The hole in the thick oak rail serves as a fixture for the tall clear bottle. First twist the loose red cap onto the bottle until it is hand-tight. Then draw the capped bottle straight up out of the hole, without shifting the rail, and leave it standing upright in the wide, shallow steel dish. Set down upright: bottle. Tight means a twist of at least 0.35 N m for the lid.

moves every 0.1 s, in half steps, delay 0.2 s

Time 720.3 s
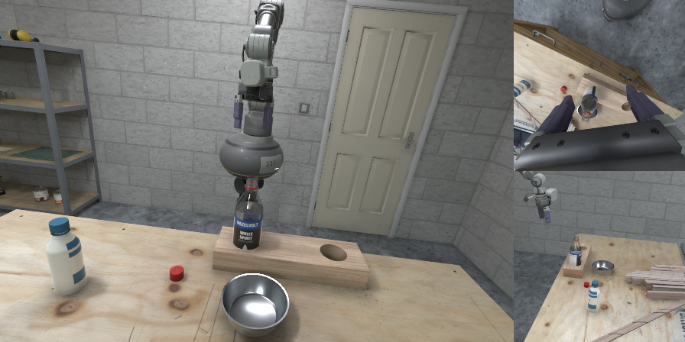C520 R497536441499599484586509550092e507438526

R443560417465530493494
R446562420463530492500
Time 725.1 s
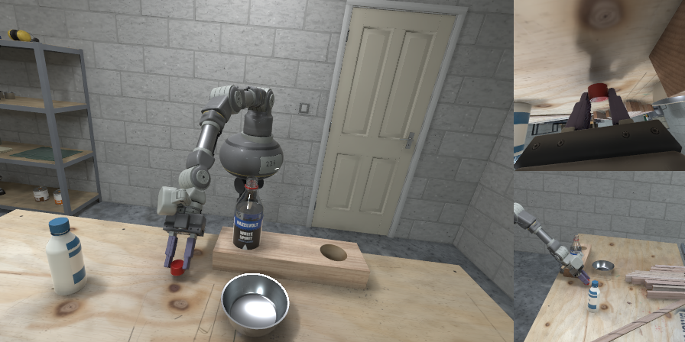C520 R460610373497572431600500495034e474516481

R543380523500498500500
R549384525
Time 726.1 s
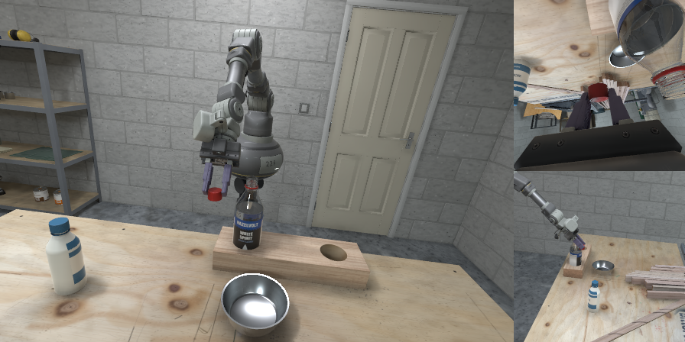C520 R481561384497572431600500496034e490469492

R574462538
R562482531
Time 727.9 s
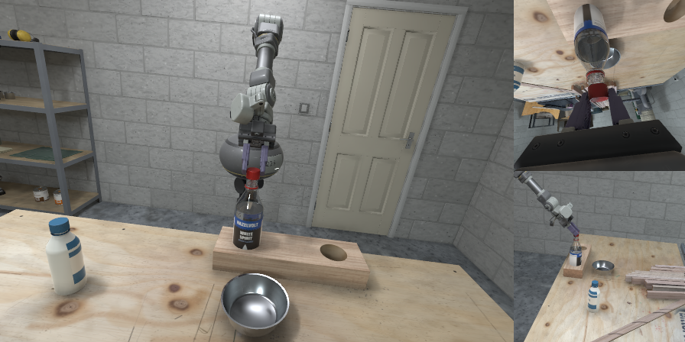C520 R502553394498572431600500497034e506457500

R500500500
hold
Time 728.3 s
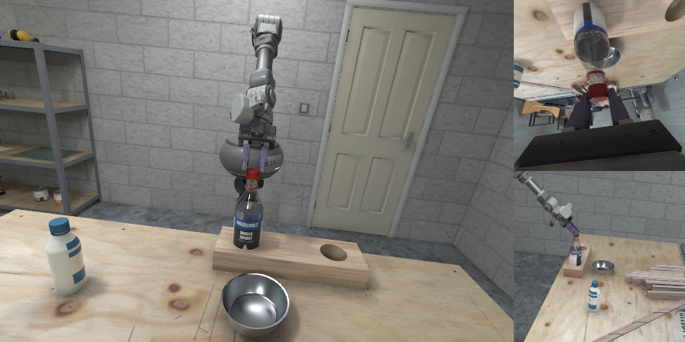C520 R502553394497571430600501497034e505457500

hold
hold
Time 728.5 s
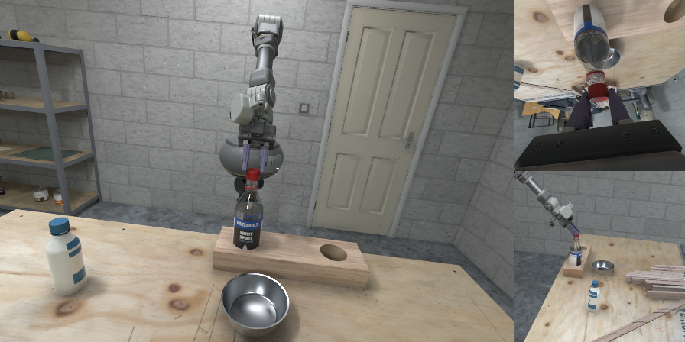C520 R502553394498572431600500497034e506457500

hold
R499500502
hold
R498500499
hold
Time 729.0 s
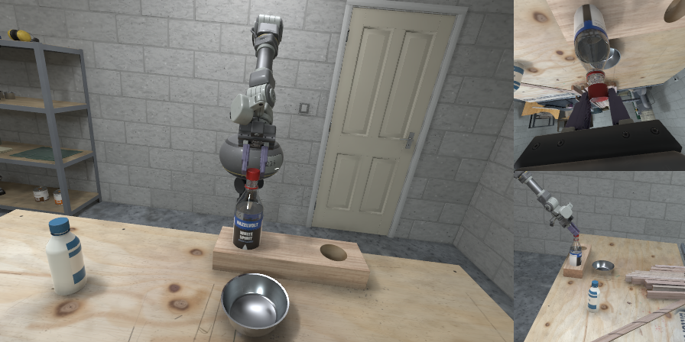C520 R502553394498572431600500497034e506457500

R500502497
hold
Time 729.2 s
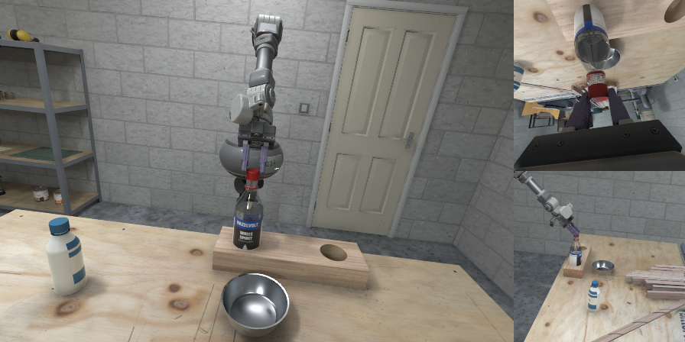C520 R501553394498572431600500497034e506457500

R500506500
R499508502
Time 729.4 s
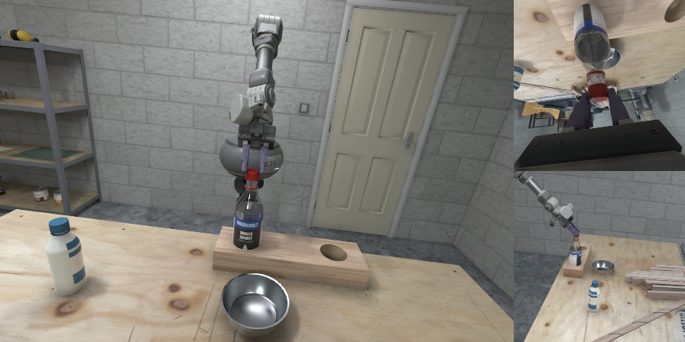C520 R501553394498572431600500497034e506457500

R499512502
R500512500
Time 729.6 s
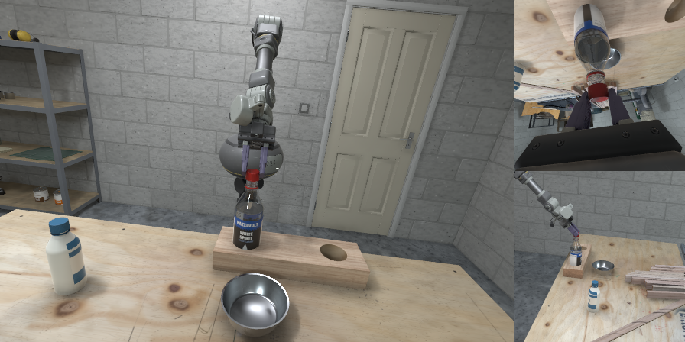C520 R501553394498572431600500497034e506458500

R502512501
R502512501
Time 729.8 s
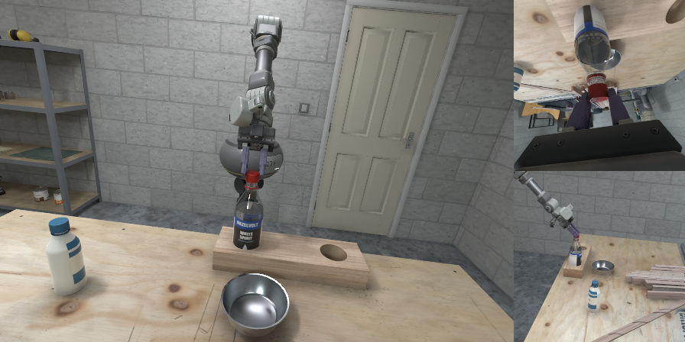C520 R501555394498572431600500497034e505458499

R502512501
R500510500
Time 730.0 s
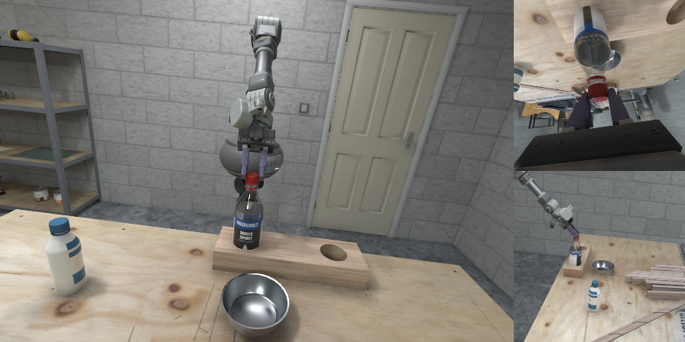C520 R501556394498572431600500497034e505459499

R500508500500500500500
hold
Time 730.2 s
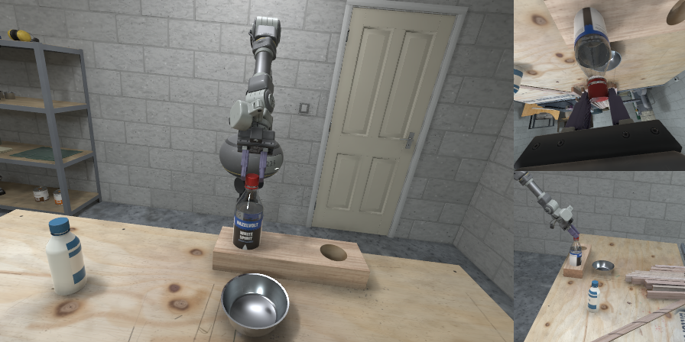C520 R501556394498572431600500497034e504459499

hold
hold
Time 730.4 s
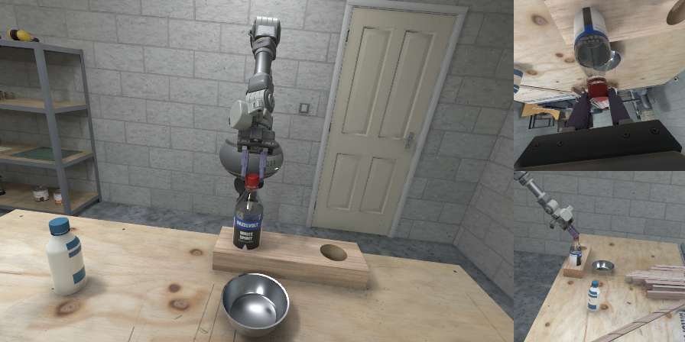C520 R501556394498572431600500497034e504459498

R500500500
hold
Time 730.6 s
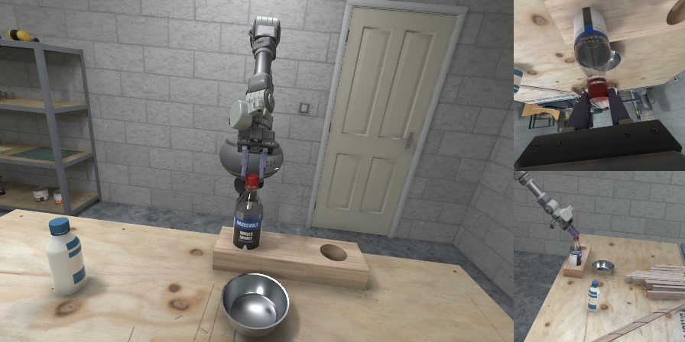C520 R501556394498572431600500497034e504459498

hold
hold
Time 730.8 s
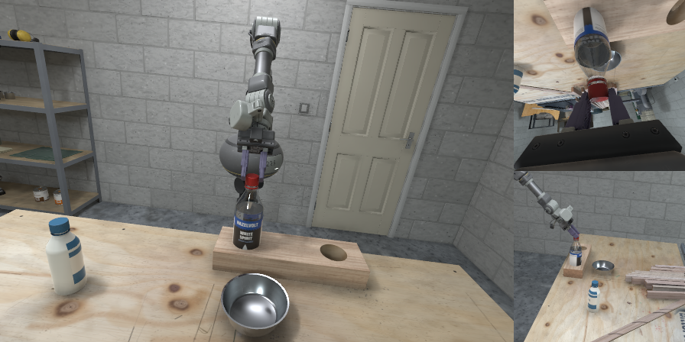C520 R501556394498572431600500497034e504459498

R500500500500500500524
hold
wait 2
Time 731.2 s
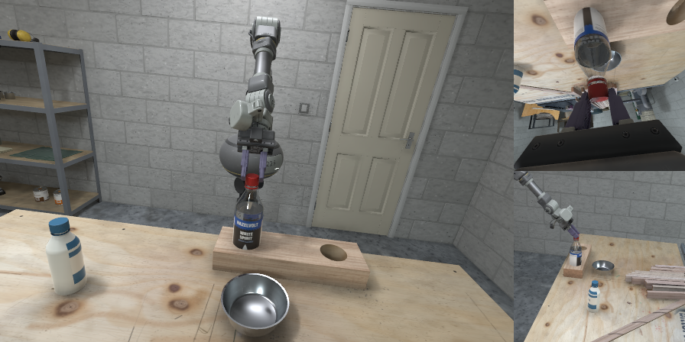C520 R501556394498572431600500497034e504459499

hold
hold
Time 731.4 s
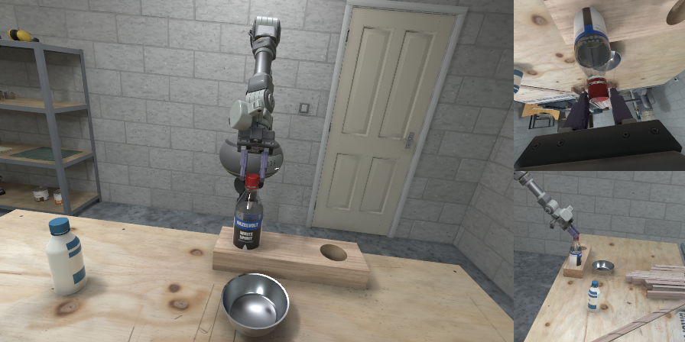C520 R501556394498572431600500497039e504459499

R500500500503494505500
R502506501512480517500
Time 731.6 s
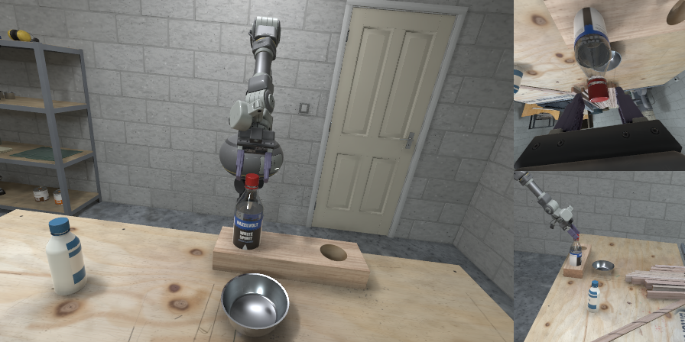C520 R501557394498572431600500497058e504459498

R503510502524462531500
R505510504534440544500
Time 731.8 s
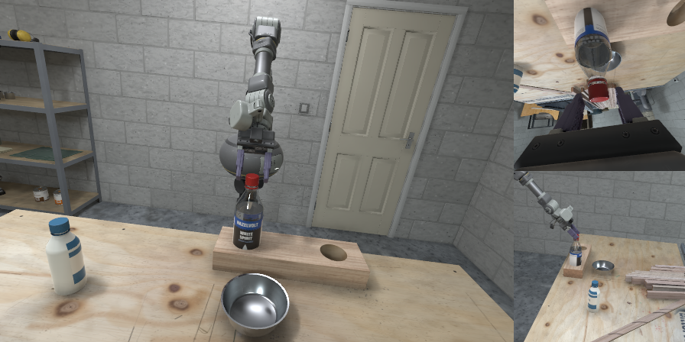C520 R501557394498573431600500497058e504459498

R503508505543422552500
R502506507549408554500
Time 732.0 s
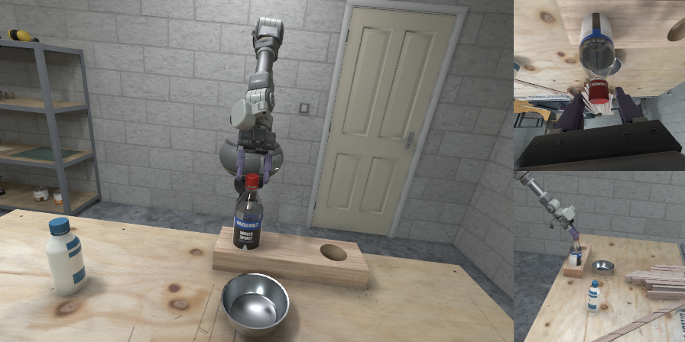C520 R502558394499578437599511511058e507460498

R498504509551398552500
R498504509550392544500
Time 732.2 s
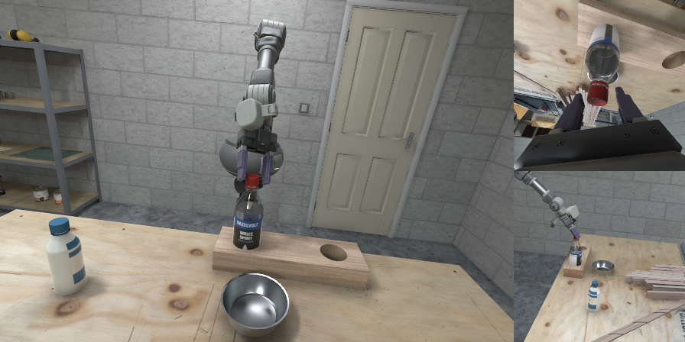C520 R502558394500585448590523537058e509462496

R498502509547388537500
R495502509546384529500
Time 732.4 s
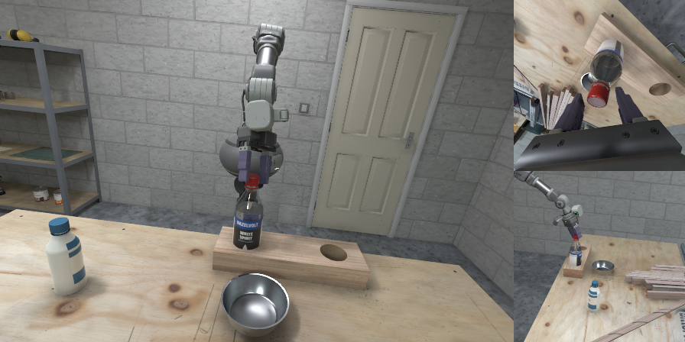C520 R502559395499593462569528566058e508465493

R497502508542380520500
R495502506539378512500
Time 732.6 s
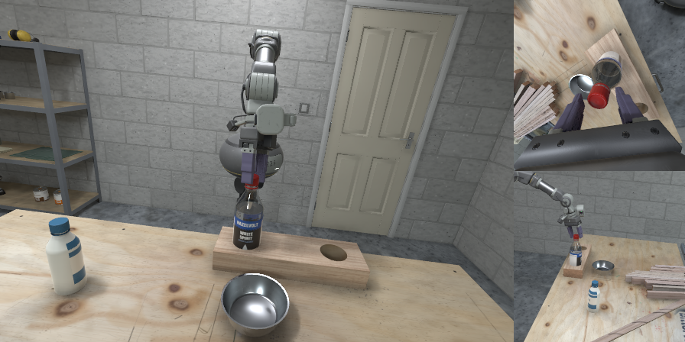C520 R502559395500597476540522589058e505470490

R496500505531380509500
R496500505519386505500
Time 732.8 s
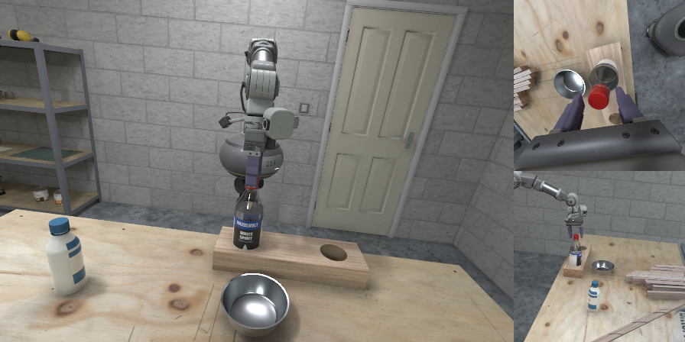C520 R502559396500599488504512599058e502477486

R498500503509396502500
R499500502503414500500
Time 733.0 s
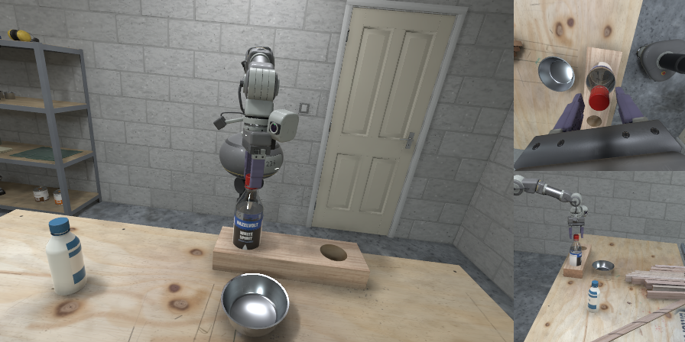C520 R501559396500600498469502595058e501485482

R500500500500436500500
R500500500500464500500
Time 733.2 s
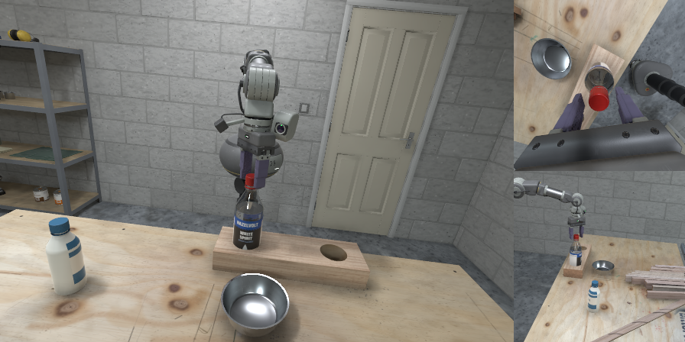C520 R501559396500600500441500581058e500489480

hold
hold
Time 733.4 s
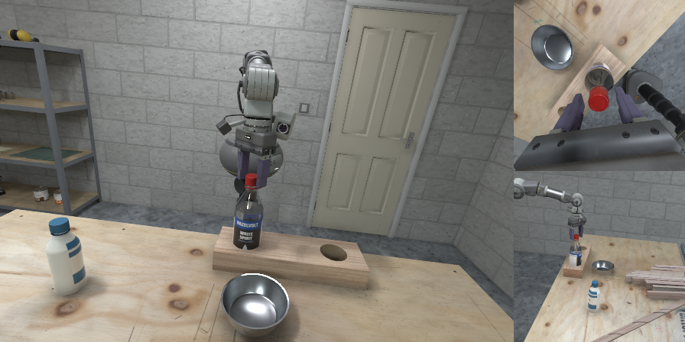C520 R501559396500600500427500569058e499490480

hold
hold
